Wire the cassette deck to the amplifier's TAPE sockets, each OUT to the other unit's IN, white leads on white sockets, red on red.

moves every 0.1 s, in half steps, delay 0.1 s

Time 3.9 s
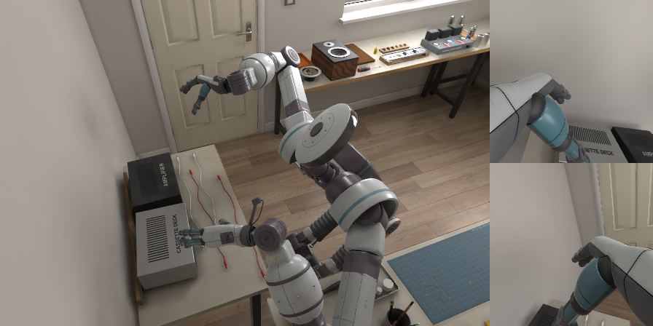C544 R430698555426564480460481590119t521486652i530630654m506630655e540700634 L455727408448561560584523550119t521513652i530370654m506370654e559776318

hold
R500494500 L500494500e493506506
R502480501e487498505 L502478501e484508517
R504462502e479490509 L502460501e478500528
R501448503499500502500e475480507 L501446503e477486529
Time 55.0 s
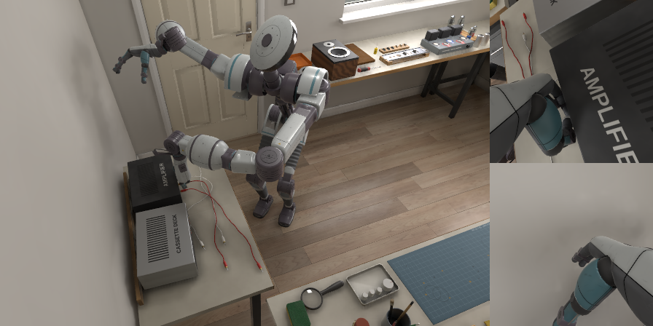C544 R364680580457564436411481541119t521486652i530630654m506630655e384693706 L406802534478587545458450576000t520454632i527431635m509444578e514741494

L503500503
L503500503
hold
hold
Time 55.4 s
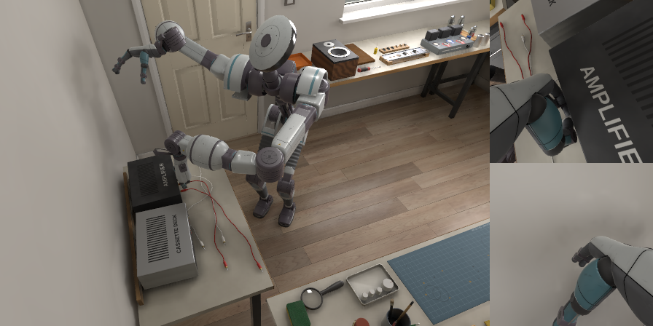C544 R363680580458564436411481541119t521486652i530630654m506630655e384693706 L406802534479587545460450577000t522454632i527431635m509444578e515740493

Lt502490495i502511494
L499500502t499500500i500501500
L497500501t500501500i500499500
hold
Lt501501500
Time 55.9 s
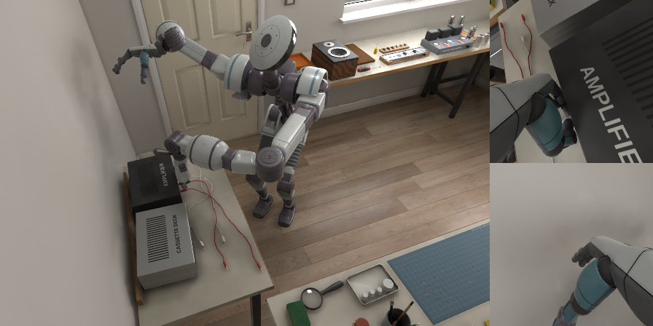C544 R363680580458564436411481541119t521486652i530630654m506630655e384693706 L406802534479587546460450577000t521456632i527430636m509444578e514740493

L502500501i500500499
Lt500505500i499495499m500500501
L504496500t502511502i499489499m500501506
L509486495t502509501i499490500m500500507
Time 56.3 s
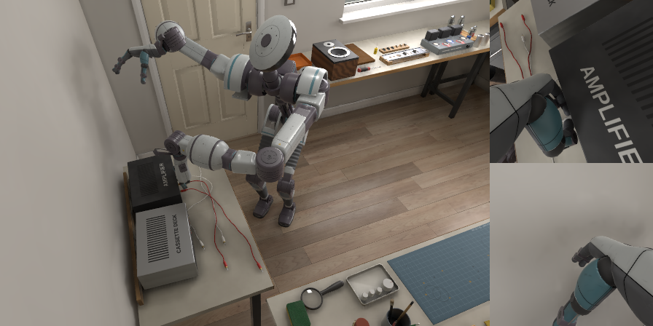C544 R363680580458564436411481541119t521486652i530630654m506630655e384693706 L406802534479587546460450577002t522458632i527427635m509444579e515740493

L515476491t501504501i499495501m500500507e514480488
L519470491498504499500t501499500m499500507
L521468491497508501500m499501506
L519462495495514502500m500501505
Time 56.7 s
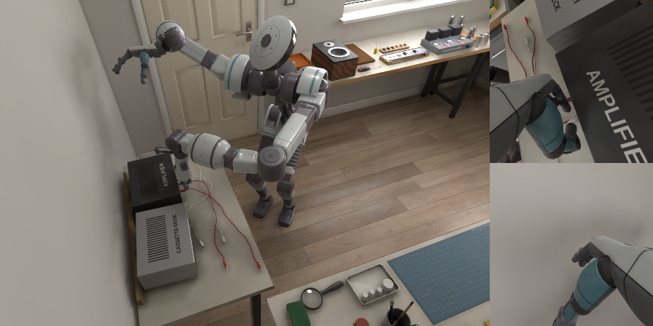C544 R363680580458564436411481541119t521486652i530630654m506630655e384693706 L409798532480587545461450577014t523465633i526418636m509445588e517737491

L522460500492522503500m500500502
L523454507490530502500m500500501
L523452512488534504500
L520458519487536505500
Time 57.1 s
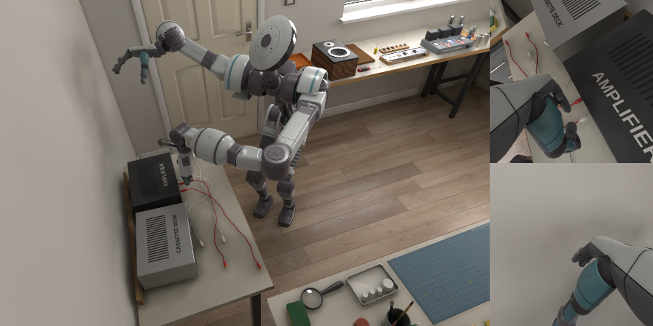C544 R363680580458564436411481541119t521486652i530630654m506630655e384693706 L413790532484589543473454585012t524464633i526418636m508445592e521732488

L516466528487538505500e509462493
L510480539488536504500e501468498
L503490549488536504500
L500500558487536505500
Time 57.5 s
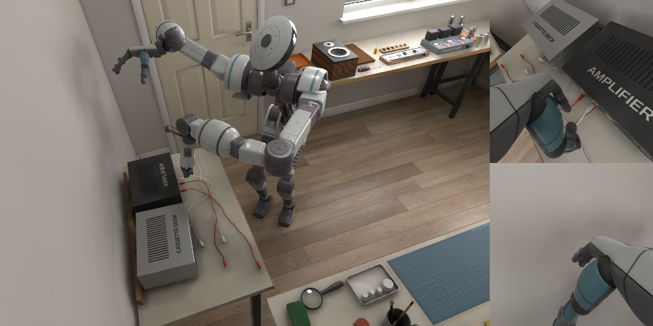C544 R363680580458564436411481541119t521486652i530630654m506630655e384693706 L417783537491592538498462592012t524464633i526418636m508445592e523725487

L495504563487538505500
L495506565487538505500
L496508566488536504500e472486514
L496508566487536505500e475484513
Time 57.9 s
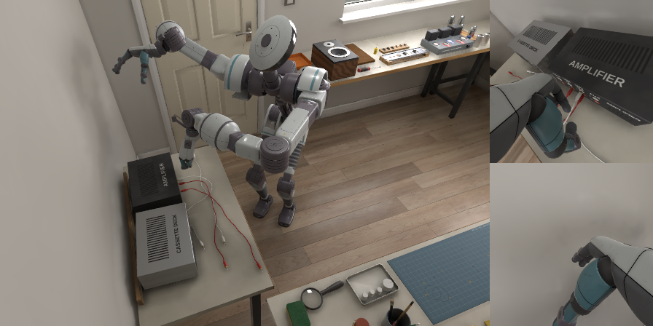C544 R363680580458564436411481541119t521486652i530630654m506630655e384693706 L417784549497595530523471593012t524464633i526418636m508445592e518723489

L496508566487536505500e472486516
L496508566489536506500e471490518
L496508566490536504500e471514518
L497510564487536505500e473538517
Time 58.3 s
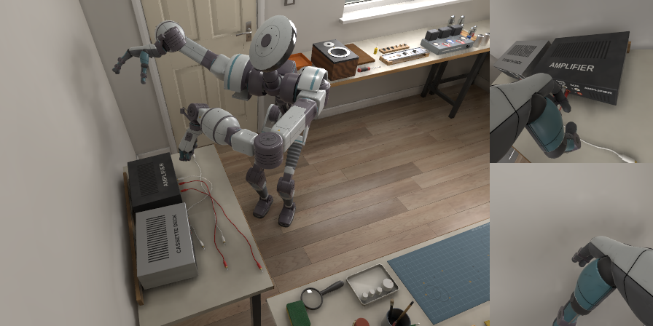C544 R363680580458564436411481541119t521486652i530630654m506630655e384693706 L417785562500598522547481586012t524464633i526418636m508445592e512720493

L498518562487538505500e476538516
L497524553487538505500e481538514
L498532547490536504500e486550514
L500542541490536504500e494566510
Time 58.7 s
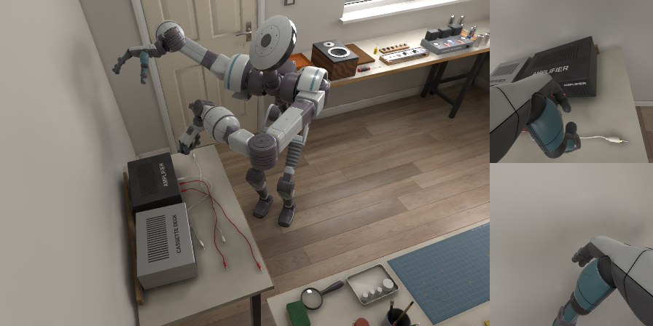C544 R363680580458564436411481541119t521486652i530630654m506630655e384693706 L416788574501599512569490572012t524464633i526418636m508445592e507726496

L501550535489536506500e501572509
L500554530487536505500e506574507
L500552526489532506500e510572508
L500542520491526505500e510560506
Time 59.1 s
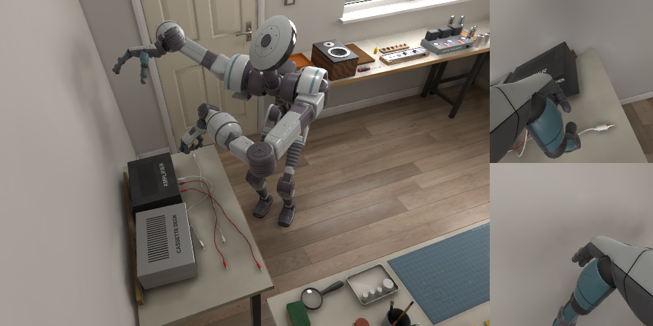C544 R363680580458564436411481541119t521486652i530630654m506630655e384693706 L416798581500600503585498553012t524464633i526418636m508445592e506740498

L501532513494518504500e512546503
L501518509497510501500e506524502
Le501508503
L500500500
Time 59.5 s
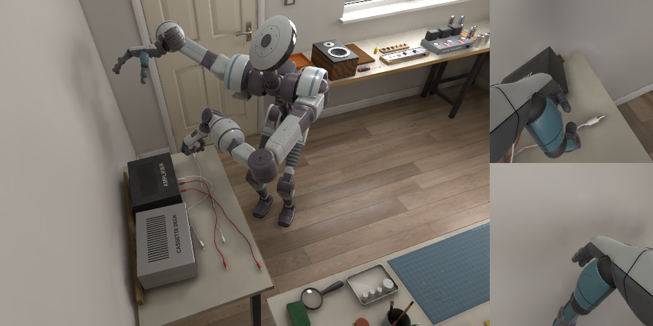C544 R363680580458564436411481541119t521486652i530630654m506630655e384693706 L416804584498600498591503541012t524464633i526418636m508445592e508749499

L500500500500500500500
hold
L498510506e500520506
L492526518e499556519
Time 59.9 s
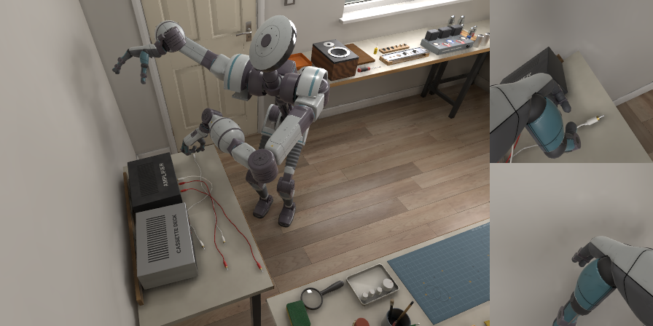C544 R363680580458564436411481541119t521486652i530630654m506630655e384693706 L416805584498600498591503540012t524464633i526418636m508445592e508749499

L491542527502500501500e498582530
L490546528e503590534
L493542521e507580531
L496532514e509560525
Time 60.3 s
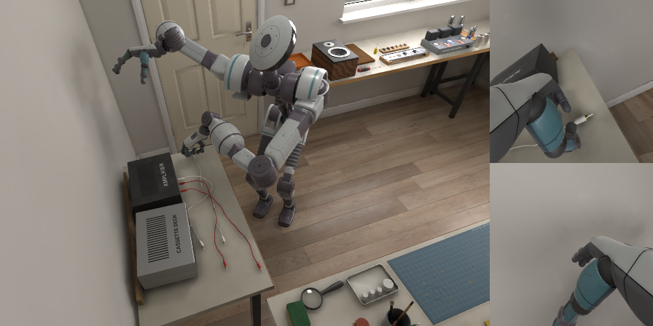C544 R363680580458564436411481541119t521486652i530630654m506630655e384693706 L414812589498600499591502540012t524464633i526418636m508445592e508763504

L498528506e512548518
L499524502e514542514
L500520500e511532509
L502510501e507516505
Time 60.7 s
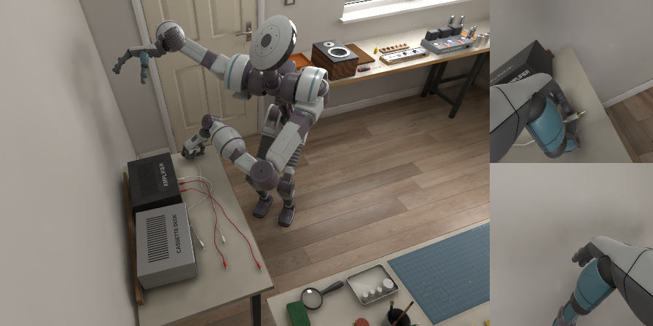C544 R363680580458564436411481541119t521486652i530630654m506630655e384693706 L414818590497600499591503540012t524464633i526418636m508445592e510774509

L500504500
hold
hold
Lt500499500i500502500e505512504
L500504500t500496500i501505500e507522509
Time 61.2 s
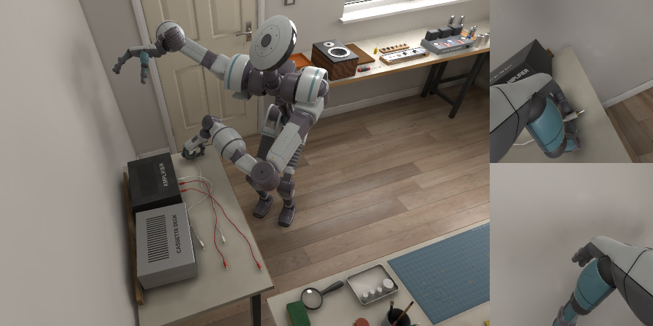C544 R363680580458564436411481541119t521486652i530630654m506630655e384693706 L414818590497600499591503541012t524464633i526419635m508445592e511776509

Le506520507
Li500504500
L500504500i500504500
Lt500499500i500504500
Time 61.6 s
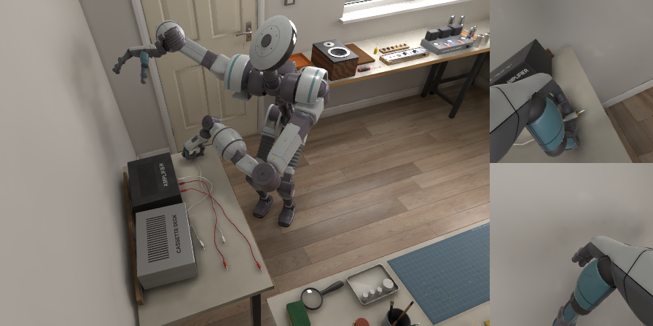C544 R363680580458564436411481541119t521486652i530630654m506630655e384693706 L414818590497600499591503540006t524461633i527424635m508445592e512779510

Lt500498501i500504501
L500502500t500497501i500504501
L500496500t500496500i500504501
L500488500t500496500i501505501
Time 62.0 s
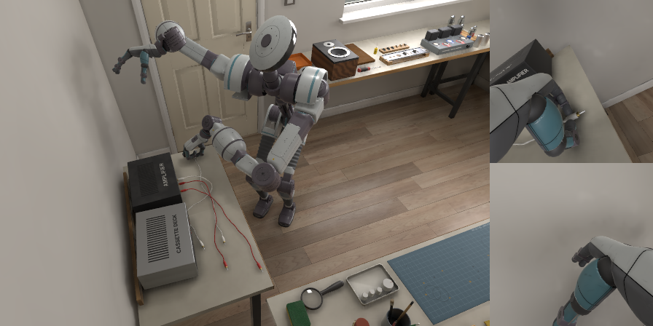C544 R363680580458564436411481541119t521486652i530630654m506630655e384693706 L414818590497600499591503541001t524459633i527429635m508445592e512779510

L500480500t501497498i501503498
L500474500502498501500t502488493i503511492m500500497
L502468496505492498500t503480488i504518487m500500496
L502462490509484495500t503479488i503519487m500500496e492494503
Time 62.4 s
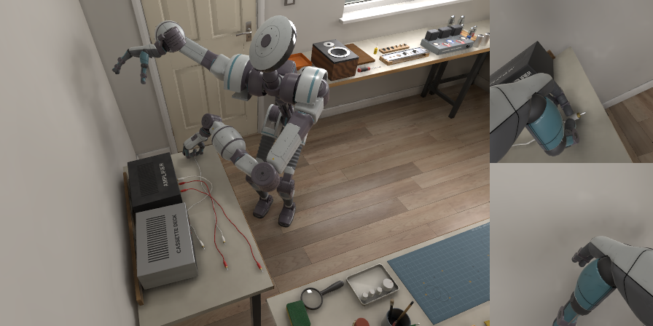C544 R363680580458564436411481541119t521486652i530630654m506630655e384693706 L414815590497600500591503541000t524456633i528431635m508445592e511778510

L504448486512476492500t503479489i503520487m500500496e487494505
L502438484515470491500m500500496e481474499
L505432483517466490500t503480490m500500496e476446486
L505430478517464490500m500500496e474420474
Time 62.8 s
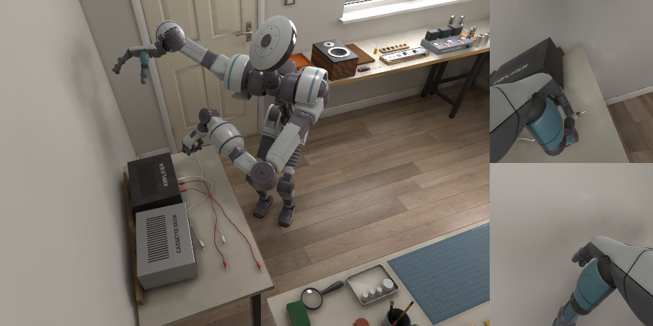C544 R363680580458564436411481541119t521486652i530630654m506630655e384693706 L415805588501600508584495554000t524455632i528431635m508445586e509776511

L508434475519464491500e480412470
L509440469519464491500i504521486m500500496e492414466
L515456459520464489500e510420461
L520472448520464489500e526426454
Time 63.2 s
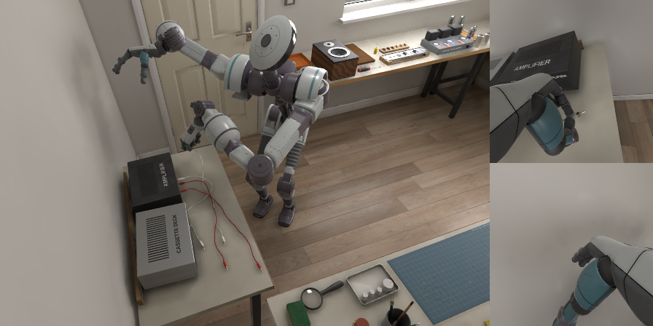C544 R363680580458564436411481541119t521486652i530630654m506630655e384693706 L416792584504598522567482572000t524455632i528431635m508445581e506760505

L526488437520464489500m500499499e540430450
L528496432519466491500e552434448
L531500426517466490500e558434450
L531500426520466489500e558456459
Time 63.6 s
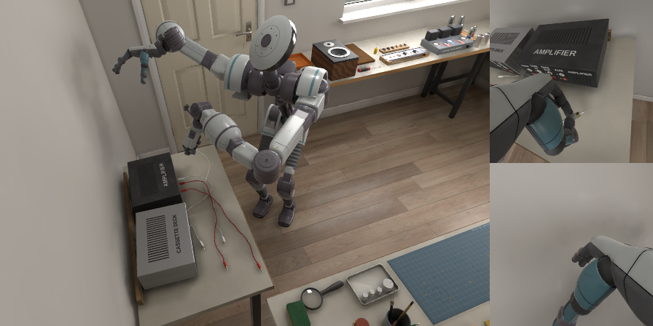C544 R363680580458564436411481541119t521486652i530630654m506630655e384693706 L421788573503593536546467582000t524455632i527431635m508444579e513746495

L530500428520464489500e562490465
L531502431519464491500
L532502429519464491500
L530504428519466491500e563498474
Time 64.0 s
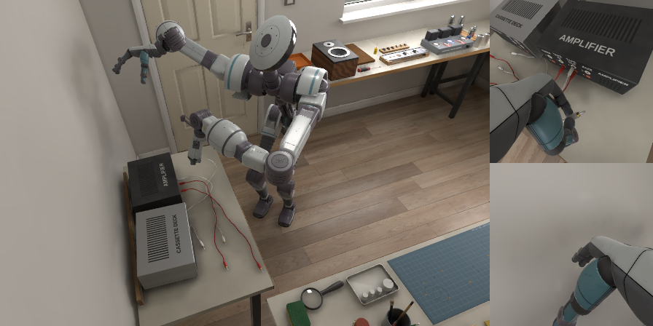C544 R363680580458564436411481541119t521486652i530630654m506630655e384693706 L427788559499588548522453585000t524455632i527431635m508444579e526742488

L531510431520466489500e558478474
L530514434518466488500e557486478
L527526440517464490500e554518486
L525538445519466491500e553538492
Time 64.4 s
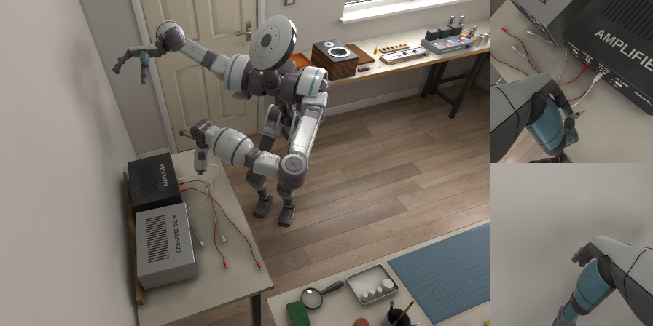C544 R363680580458564436411481541119t521486652i530630654m506630655e384693706 L433790545492580559498441581000t524455632i527431635m508444579e538741482

L524548452519466491500e547542496
L521546455517468490500
L519540465512474492500
L513530475509482495500
